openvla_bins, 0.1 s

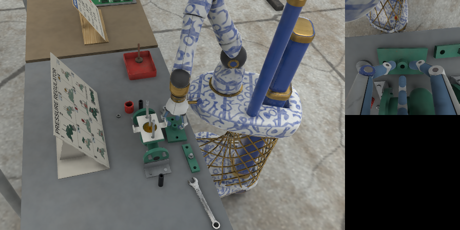R 12 30 1310, -7 65 75, -32 70 -64, 35, tips 0 -26 147, 22 13 146, -22 13 146. Base. Camera 1063, 7 -65 -76

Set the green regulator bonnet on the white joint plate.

128 132 132 128 128 128 63 128 128 128 128 128 128 128 128 128 128 128 128
